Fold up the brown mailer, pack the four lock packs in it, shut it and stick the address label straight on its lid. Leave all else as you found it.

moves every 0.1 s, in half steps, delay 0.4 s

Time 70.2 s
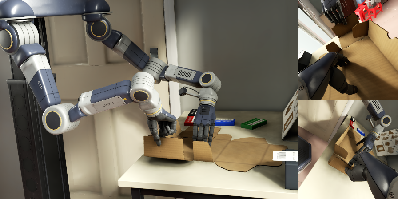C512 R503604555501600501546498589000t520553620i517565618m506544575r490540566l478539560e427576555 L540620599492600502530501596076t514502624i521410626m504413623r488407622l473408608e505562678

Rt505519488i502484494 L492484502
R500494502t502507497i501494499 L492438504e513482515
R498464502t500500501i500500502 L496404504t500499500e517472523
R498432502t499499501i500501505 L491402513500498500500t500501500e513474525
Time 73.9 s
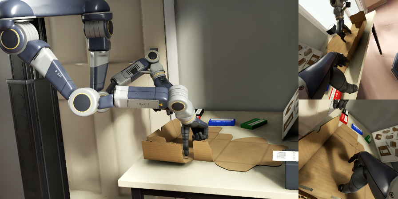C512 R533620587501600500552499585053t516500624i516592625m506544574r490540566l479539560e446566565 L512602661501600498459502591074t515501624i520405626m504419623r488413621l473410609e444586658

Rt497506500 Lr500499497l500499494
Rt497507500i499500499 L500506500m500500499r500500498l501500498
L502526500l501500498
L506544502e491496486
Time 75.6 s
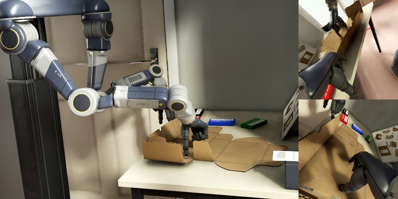C512 R532620587501600500552500585052t515501624i515593625m506544574r490540566l479539560e446567565 L513618662501600498460502592072t515512623i515395624m506456574r490460566l478461560e441586655

Rt496511501i500497501
hold
hold
Ri500497500
hold
Rt496511500i500496500
hold
Rt496512500
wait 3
Rt496513500
Ri500495501
hold
hold
R496524500500500502500
hold
hold
Ri500495500
R494524498
hold
Rt498512501
hold
Ri500494501 L506500500
Rt499511501 L528494499500508500500
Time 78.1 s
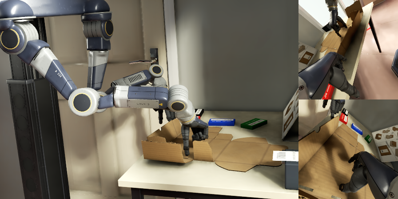C512 R532620587500600500553500585051t514502624i515592625m506544574r490540566l479539560e446566565 L513618662501600498460502592072t515512623i515395624m506456574r490460566l478461560e441586655

L550486497500516500500
L562484491500526500500
Rt500510500 L565484481500536500500
L561484471500540500500
R494524498 L552484461500540500500
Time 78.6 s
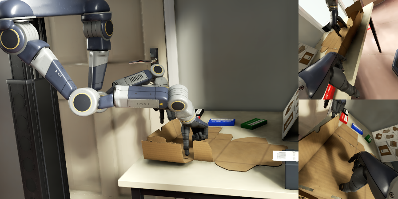C512 R532620587500600500553500585050t514503625i515592625m506544574r490540566l479539560e446566565 L516617662501600498462502593072t515512623i515395624m506456574r490460566l478461560e443586659

Rt501510500 L542486454498538500500
L533488446498538502500i499497499
L523492443500540506500i500496498
L511496443500538508500
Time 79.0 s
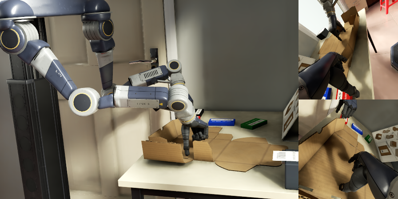C512 R533620587501600500552500585050t514502625i515592625m506544574r490540566l479539560e446566565 L529614658500600499487501599071t515512623i515396624m506456574r490460566l478461560e458585682

Rt501511501 L497498446500530508500i500496498
L487500451502526508500i500494498
Rt501511501i499495501 L480504459502524508500
L474508465502522508500i500493497
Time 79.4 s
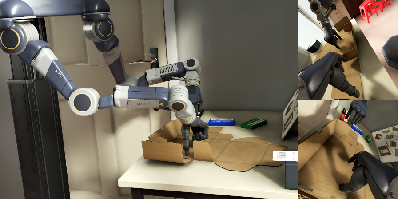C512 R533620587501600500552499585051t515502624i515592625m506544574r490540566l479539560e446566565 L537611647496600499518501598071t515512623i515396624m506456574r490460566l478461560e476578690

L473508473502520508500
Rt502510501 L473508481504516506500
L477508489504514506500
Ri498495500 L482508495502510504500
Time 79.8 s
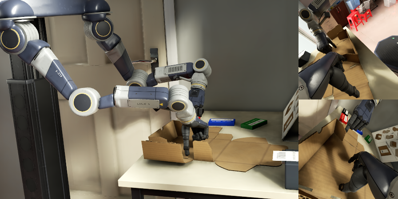C512 R533620587501600500552500585051t515502624i516591626m506544574r490540566l479539560e446566565 L534611636490599503539502592072t515512623i515394624m506456574r490460566l478461560e485575688

L488506497500506502500
L490504499
hold
Rt503510500i499496499
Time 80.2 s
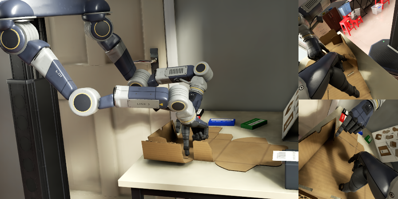C512 R533620587501600500552499585050t515502625i516591626m506544574r490540566l479539560e446566565 L529613632485599507551501586072t515512623i515395624m506456574r490460566l478461560e487574685

hold
hold
hold
Ri499496501
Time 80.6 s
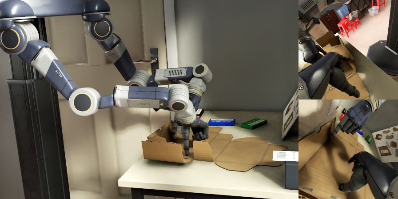C512 R533620587501600500552500586050t515502625i515591626m506544574r490540566l479539560e446566565 L526614632485599507553502585072t515512623i515395624m506456574r490460566l478461560e487575685

hold
Rt503510501 Li501496498
hold
hold
hold
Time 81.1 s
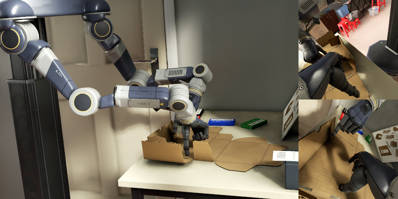C512 R533620587500600500552500586050t516502624i515591625m506544574r490540566l479539560e446566565 L527614632485599507553502585072t515512623i515395624m506456574r490460566l478461560e487575685

L514494501500494498500t500488502i500507501
Ri500496501 L528488503498486496500t500484500i499512501
Rt503509501 L540484508496478492500t500485499i499512501
Ri500497501 L547484514495474490500t500490494i500508499
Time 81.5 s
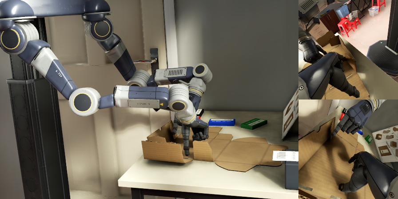C512 R533620587501600500552500586050t516502624i515591625m506544574r490540566l479539560e446566565 L527614632485599507553502585072t515512623i515395624m506456574r490460566l478461560e487575685

L555484513489474487500t500492491i500509490
L563486509485478485500t500496494i500510486
L568494498487480489500t500496493i500504492
L571504486490484495500i500501497
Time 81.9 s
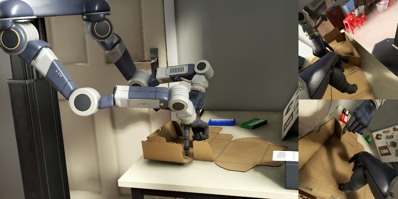C512 R533620586501600500552500586050t516502624i515591626m506544574r490540566l479539560e446566565 L534611633488599503542502591049t515496623i515408626m506456574r490460566l478461560e487574686

L575512478492486498500t500491496i501505501m500500499r500500499l501500499
L579516474494486498500t500499498i500502497m500501500r501500500l501500500
L575518472494486498500t500495498i500505499m500500499r500500499l500500499
L567520473494488500500t501492498i501508499m500500497r500500497l500500497
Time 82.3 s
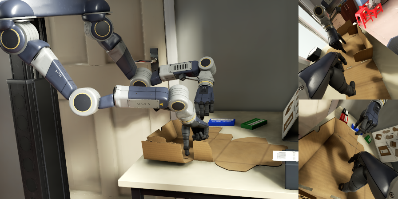C512 R533620586501600500552500585050t516502625i515591626m506544574r490540566l479539560e446566565 L548609634497600493526508596038t515489614i515417615m506456574r490460566l478461560e489573687

Ri499498500 L549528479t500502500i500498499m500499500r500500501l500500501
Rt502508500 L529532486t500505500m500500501l500500501
L514522493500498498500r500500502
Rt503508500 L504508496
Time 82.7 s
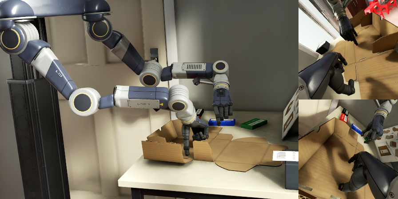C512 R533620586501600500552500585050t516502625i515591626m506544574r490540566l479539560e446566565 L565613628498599487516513598031t515484611i515421613m506457574r490460565l479461559e500566681

hold
Rt503508501i499499500
L498502500
R492528500 L498510496
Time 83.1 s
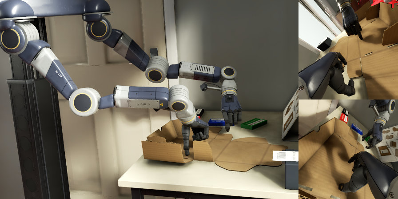C512 R533620586501600500552499586050t516502624i515591626m506544574r490540566l479539560e446566565 L571618625498599486514514598034t515487611i515419612m506456574r490460566l478461560e507560676

R492532500 L496518492
R492534498 L495520488
L495520486
R490534499i499500500 L495512484
L493504486
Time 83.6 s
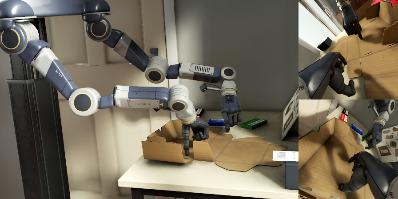C512 R533620587501600500552499586050t516502624i515591625m506544574r490540566l479539560e446566565 L571619625498599486514514598035t515488611i515419612m506456574r490460566l478461560e507560675

L493502486498502500500
L493500486494502500500
Ri499501500 L493496488486500503500t501498500
Rt502509501 L494490490476500505500
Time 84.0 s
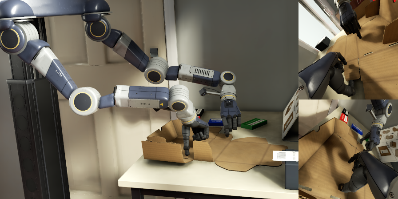C512 R533620587501600500552499586051t517501624i515591625m506544574r490540566l479539560e446566565 L570622622498599486514514598035t515488611i515419612m506456574r490460566l478461560e506561673

L496484492472500505500t502495499
L496480490472500505500
Rt502510501i499503500 L493478488474500505500t503493498
Ri499503500 L491478486478500503500t504492497
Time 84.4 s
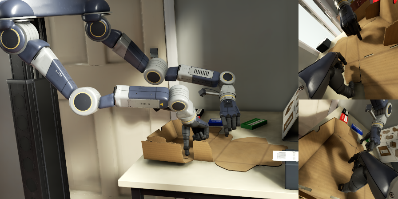C512 R533620587501600500552499586051t516501624i515590625m506544574r490540566l479539560e446566565 L569622621498598482515518597039t514491612i515419612m506456574r490460566l478461560e506562673

Ri499504500 L489478485484500503500t505492497
L487480481488500505500t506491497
Rt501511501i499505500 L483480473t506492497
Rt501512501 L480482467t507493498e484516505
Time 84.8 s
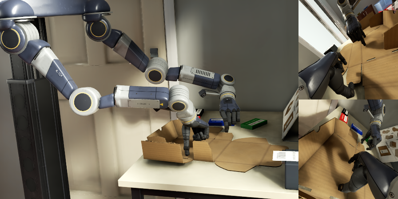C512 R533620587501600500552499585051t517500624i515589625m506544574r490540566l479539560e446566565 L569617620495593463514537592039t512492613i515419612m506456574r490460566l478461560e507561673

Ri500506500 L478486463496500504500
Ri500506499 L478490461496496504500t506498501
L478494457498494502500t506500503
Ri500505499 L476498455498492502500t505503504
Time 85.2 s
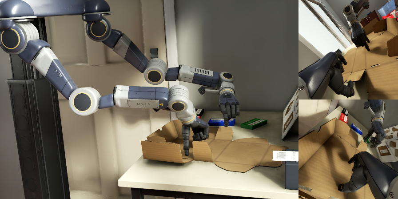C512 R533620586501600500552499585051t517500624i514589626m506544574r490540566l479539560e446566564 L568611619495590456513544589034t513487610i515419612m506456574r490460566l478461560e505562674

Ri500505499 L475504451498490502500t503506505
L475508449498490500500t501508504
Rt501509500 L479514451500492500500t499506502
L482524455500492500500t498504501
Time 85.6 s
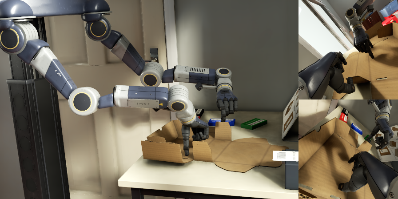C512 R533620586501600500552500585050t517502625i515591626m506544574r490540566l479539560e446566564 L565605611496589456511545589027t517479607i515419612m506456574r490460566l478461560e501566675

L486530465496492500500t498503500
L491530476494492500500t497501500
L493528486494492500500
L498524492494494500500t498500500
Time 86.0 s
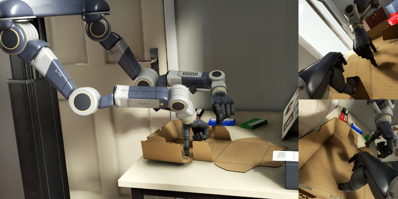C512 R533620586501600500552500585050t517502625i515592625m506544574r490540566l479539560e446566564 L560607600498589455505545589035t519487612i515419612m506456574r490460566l478461560e495572672

Rt501509501 L500522494494496500500
L500520496t498499499
hold
Rt500508501 L500504500
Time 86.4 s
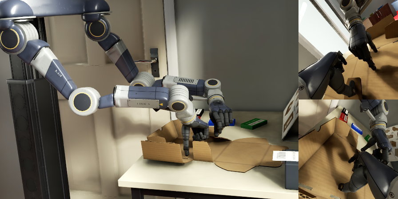C512 R533620586501600500552500585050t517502624i515592625m506544574r490540566l479539560e446566565 L557612595500588453500547588037t517489612i515419612m506456574r490460566l478461560e490575670

hold
hold
hold
Lt501499500
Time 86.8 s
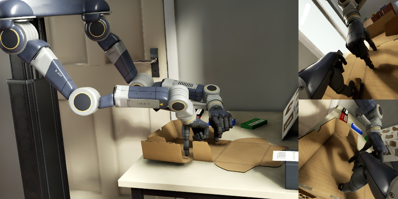C512 R533620586501600500552500585050t517502624i515591625m506544574r490540566l479539560e446566565 L557616593501587450498550587036t515488611i515419612m506456574r490460566l478461560e489576669

Ri500506500 L502502500
hold
hold
Ri500506499
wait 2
Ri500506499 L506488496506508504500t500501501
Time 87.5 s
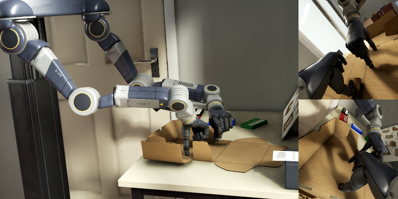C512 R533620586501600500552499585050t517502625i515591626m506544574r490540566l479539560e446566565 L557617593501587450498550587035t515487611i515419612m506456574r490460566l478461560e489576669

Rt500507501 L510474495514516509500
Rt500507500 L510470503522518507500
R490530505 L509474516526518501500
R486512507i500507499 L511478527526520499500
R479492511498500500500 L514484535526522497500
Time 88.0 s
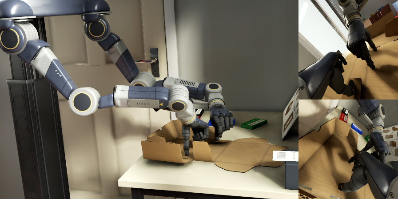C512 R533620586501600500552500585050t517502625i515591626m506544574r490540566l479539560e446566565 L557614593497588453501547588035t515487611i515419612m506456574r490460566l478461560e491574668

R463484522496502494500 L514490537528522495500
R449484529495504488500t500499500i500496500 L510494540528522495500
R447496527495504490500t499495500i500494501 L506488538522520495500e536456498
R461508520498504494500t499494500 L506482532520518495500
